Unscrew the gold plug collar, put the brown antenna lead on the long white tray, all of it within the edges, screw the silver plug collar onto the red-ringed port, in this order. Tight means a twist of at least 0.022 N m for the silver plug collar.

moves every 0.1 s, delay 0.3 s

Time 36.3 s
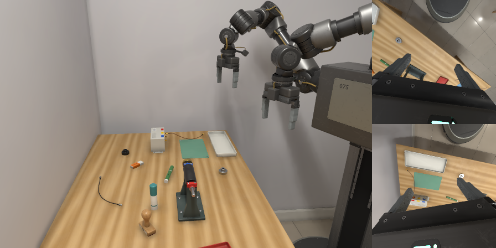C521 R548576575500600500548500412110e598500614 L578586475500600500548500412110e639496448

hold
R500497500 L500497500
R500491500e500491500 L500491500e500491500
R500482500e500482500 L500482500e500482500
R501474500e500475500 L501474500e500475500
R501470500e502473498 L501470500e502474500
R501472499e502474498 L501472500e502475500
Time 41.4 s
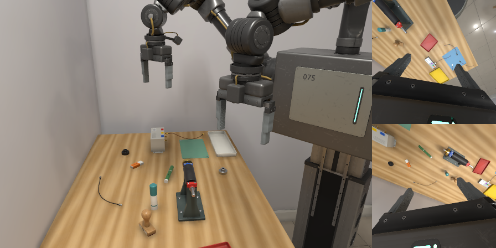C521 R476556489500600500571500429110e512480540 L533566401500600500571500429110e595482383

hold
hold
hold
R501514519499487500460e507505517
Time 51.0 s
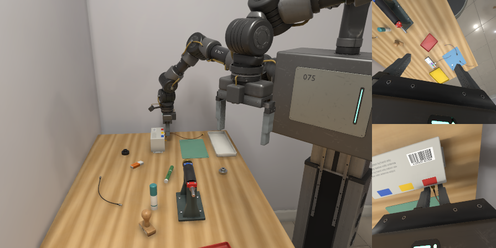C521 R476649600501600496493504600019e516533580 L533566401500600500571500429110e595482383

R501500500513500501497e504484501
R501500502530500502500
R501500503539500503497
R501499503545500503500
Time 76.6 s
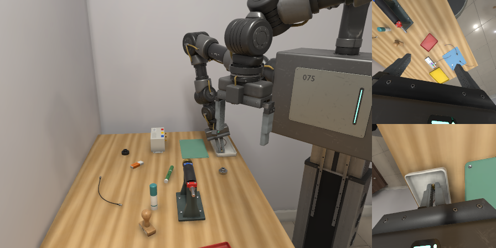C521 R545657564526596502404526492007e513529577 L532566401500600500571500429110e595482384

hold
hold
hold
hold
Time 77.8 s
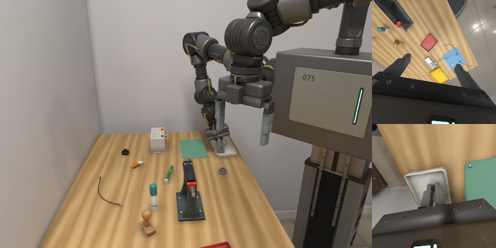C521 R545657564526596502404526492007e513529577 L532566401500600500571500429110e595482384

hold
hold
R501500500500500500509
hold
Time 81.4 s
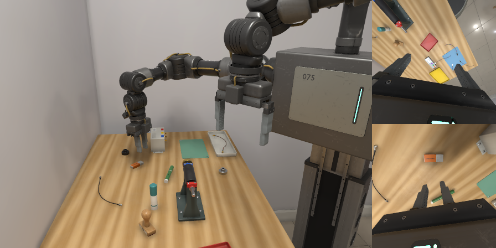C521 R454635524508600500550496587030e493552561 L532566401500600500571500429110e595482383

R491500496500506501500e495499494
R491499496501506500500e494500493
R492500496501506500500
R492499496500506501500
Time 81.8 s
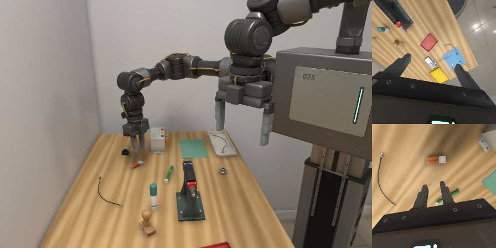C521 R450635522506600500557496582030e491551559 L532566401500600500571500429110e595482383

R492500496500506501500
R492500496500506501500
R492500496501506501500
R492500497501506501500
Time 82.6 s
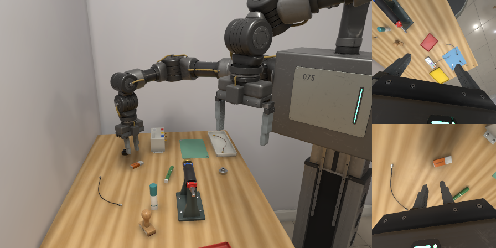C521 R444635520505600500569496572030e488553554 L532566401500600500571500429110e595482383

R444515476501534503500e471502429
R455525481501522503500e479509431
R466533487501512502500e485521427
R476537492e493535425
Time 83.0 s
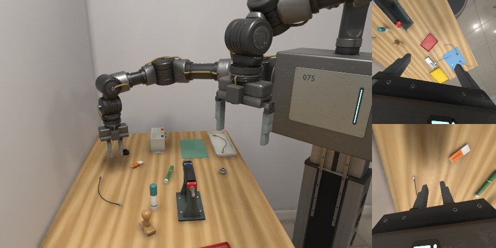C521 R426637512502600499593498536030e479553538 L532566401500600500571500429110e595482383

R479532493e500541433
R486520494e504531460
R494509497
hold
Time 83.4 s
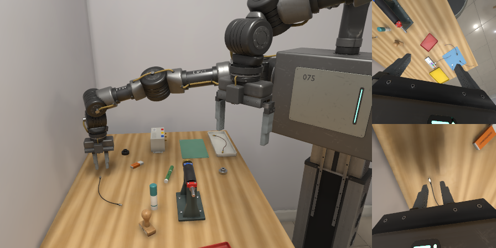C521 R413649507501600499598499520030e473560509 L532566401500600500571500429110e595482383

hold
hold
hold
R501508500500500500488
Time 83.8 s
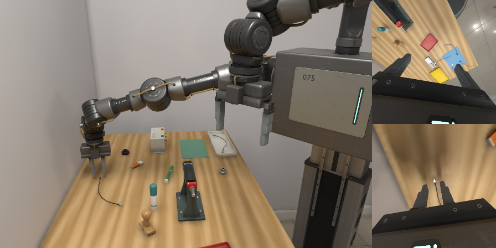C521 R411653506500600500598500521030e474567499 L532566401500600500571500429110e595482383

R502514500
R502516501
R501513500501501501500
R501510500
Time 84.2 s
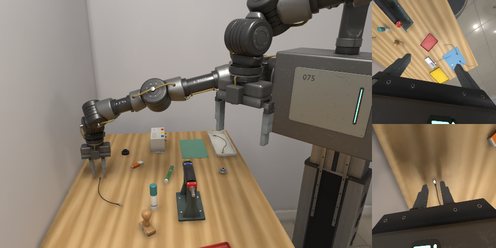C521 R411654506500600500598500521026e474568499 L532566401500600500571500429110e595482383

R500508499
hold
hold
hold
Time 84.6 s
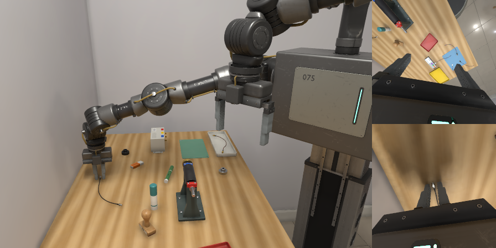C521 R411659506500600500598500520018e475572499 L532566401500600500571500429110e595482383

R500502500500499500482
hold
hold
R500502500500500500500
hold
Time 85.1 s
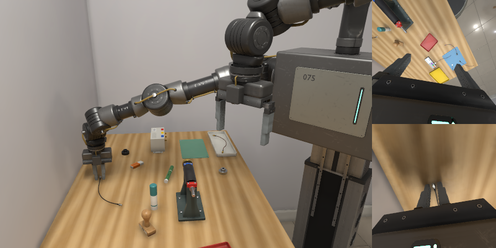C521 R411659506500600500598500520017e475572499 L532566401500600500571500429110e595482383

hold
hold
R503497504498501501500e497486519
R508490506497501502500e495470545
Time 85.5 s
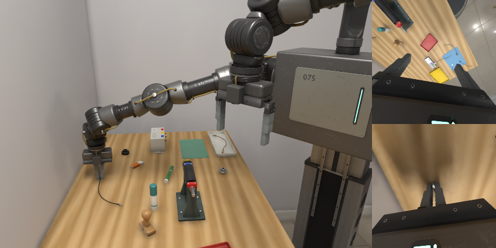C521 R412659506500600500598500520007e475572499 L532566401500600500571500429110e595482383

R513480509495500504500e498462575
R515472509494498505500e507468582
R517467512493497506500e516475580
R525464516493494507500e526481582
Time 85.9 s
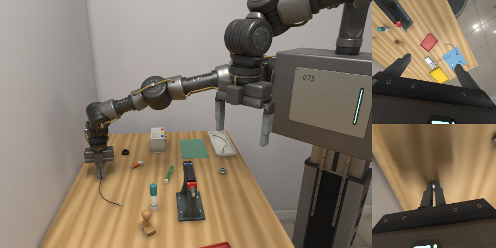C521 R413658507498600498598502519007e474567506 L532566400500600500571500429110e595482383

R532459521494491509500
R538458526496487511500
R542460528497484511500
R544462529498482510500
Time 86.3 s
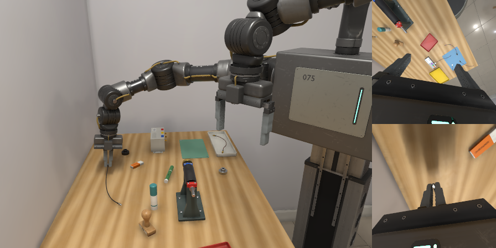C521 R421645512489599490596513524007e479557537 L532566401500600500571500429110e595482383

R544462529500481509500
R543463528502482508500
R543464529505482507500e549488537
R545464530507482506500e550491534
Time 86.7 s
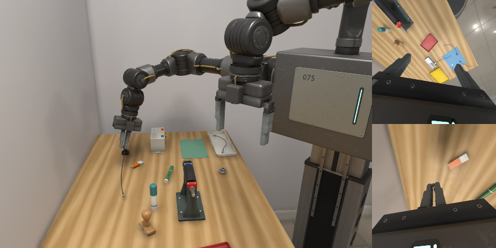C521 R438627525476596483584529546007e503547571 L532566401500600500571500429110e595482383

R545464530508482505500e548488528
R546470534510482504500e549476523
R548480538512481502500e551465519
R548495542514481500500e549469515
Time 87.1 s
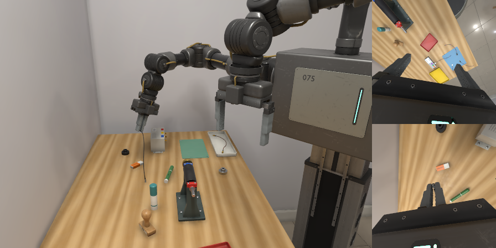C521 R452615534471594484570533564007e517543582 L532566401500600500571500429110e595482383

R547506544515482499500
R546516547518483496500
R545520549520483494500
R536528549522482491500
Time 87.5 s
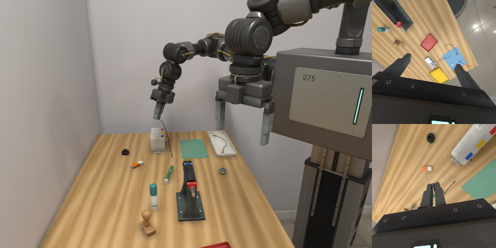C521 R472609551470595494548521585007e540531591 L533566401500600500571500429110e595482383

R526537549523482488500e489500497
R513545547524483485500e466508493
R504550546524484484500e453514489
R499551544524484485500e447517485
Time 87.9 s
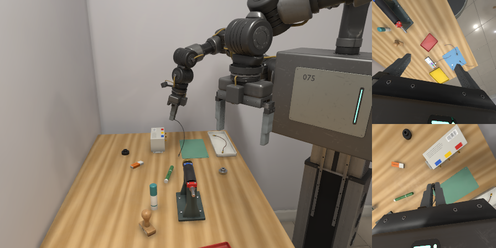C521 R486619570480597514527491596007e546527592 L533566401500600500571500429110e595482383

R497548543523485486500e447522482
R491539538522489490500
R485528533519493494500
R480518525515497497500
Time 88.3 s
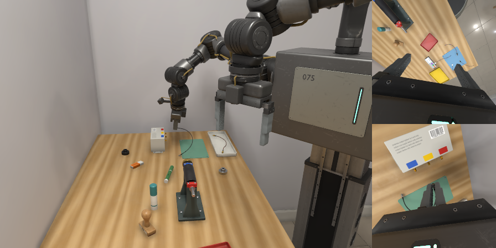C521 R487636585492592538504463593007e533532588 L532566401500600500571500429110e595482383

R481511518511499499500
R487505510
R494501504
hold
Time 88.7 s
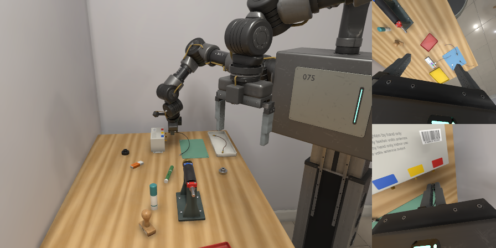C521 R481646598495581558493441581007e513541579 L532566401500600500571500429110e595482383

R500499499500500501500
hold
hold
R497502501
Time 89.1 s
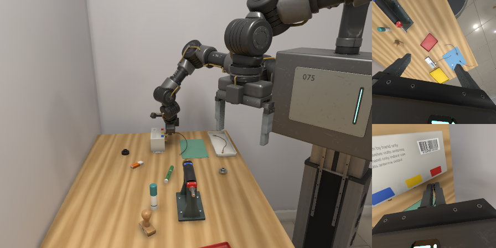C521 R479647599495580560493440580007e512541579 L532566401500600500571500429110e595482383

R495503501
R494503502
R495503501
R497502501
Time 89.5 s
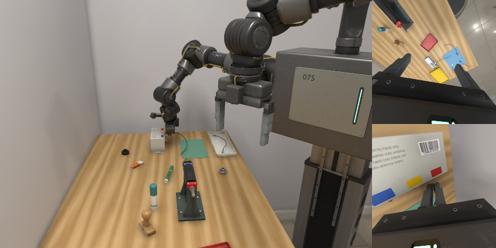C521 R478647599495580560493440580007e512541578 L532566401500600500571500429110e595482383

R498501501
hold
R499501500
R498501500
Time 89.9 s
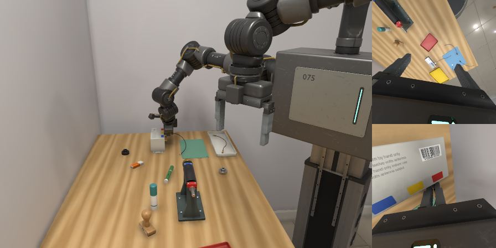C521 R477648600495580560493440579007e510542577 L532566401500600500571500429110e595482383

R498501500499500500500
R498501500493500500500
R498501500486500499500
R498501500481500499500
R498501500480500499500e523493514
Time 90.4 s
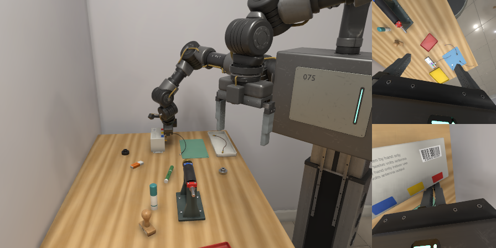C521 R476648600495580560493440580007e510543577 L533566401500600500571500429110e595482383

R498501500480500499500
R498501500481500499500
R498501500481500499500
R498501500481500500500
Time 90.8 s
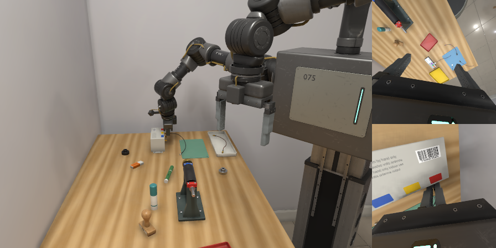C521 R476648600497592538492462592007e519539583 L533566401500600500571500429110e595482383

R498501499481500500500
R498501499481500499500
R498501499481500499500
R498501499481500499500
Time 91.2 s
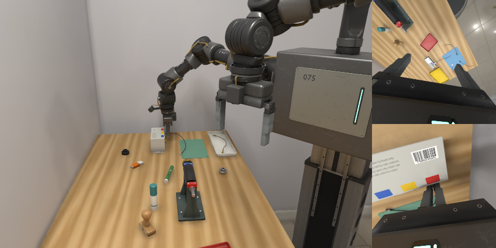C521 R476648599499599516491484598007e523538585 L533566401500600500571500429110e595482383

R498501499481500499500
R499501499481500499500
R499502499481500499500
R499501499483500499500
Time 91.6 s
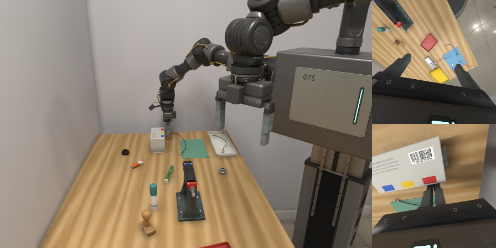C521 R476648599501599490492510599007e522540585 L532566401500600500571500429110e595482383

R501501500489500499500
R502501500
hold
hold
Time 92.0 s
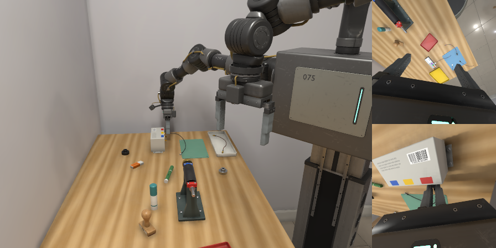C521 R476648599503594465492535593007e518547582 L532566401500600500571500429110e595482383

hold
hold
R501502500511500500511
R500502500524500501500
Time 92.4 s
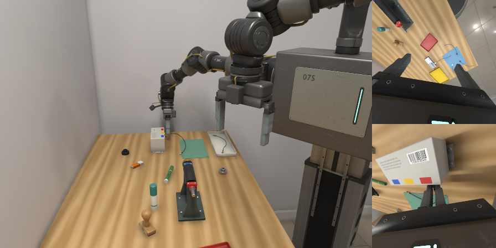C521 R476648599503592461492539592007e517548582 L532566401500600500571500429110e595482383

R500502501536500502500
R498502501541500503500
R498500502545500504500
R498499502547500504494
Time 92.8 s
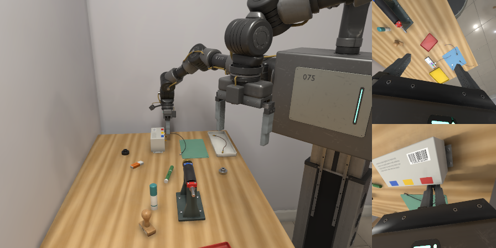C521 R477649599502597474492526596011e520544584 L532566401500600500571500429110e595482383

R499498501543500503500
R499499500534500503500
R499500500513500501496
R500501501489500499500
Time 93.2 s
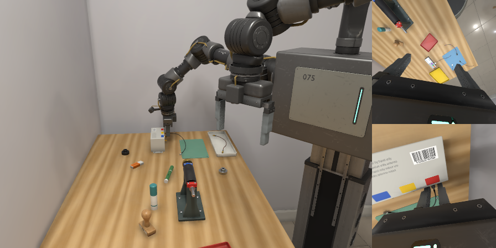C521 R476649600497593537492463593017e516538581 L532566401500600500571500429110e595482383

R501502499468500497497
R501502498457500497500e531492518
R501501498454499496500
R501501498455499496500e507518506
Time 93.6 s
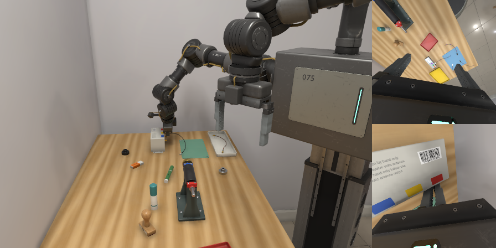C521 R476649600496587550493450586008e514539579 L532566401500600500571500429110e595482383

R501501498460499497500
R501501498466500498512
R501501499483500499500
R501501500507500500500
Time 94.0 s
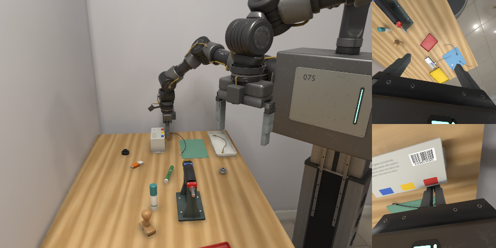C521 R476649599501600494491506599007e521539584 L532566401500600500571500429110e595482383

R501501502527500502500
R500498502538500503500e513468505
R500498503544500503500
R500499502547500504500
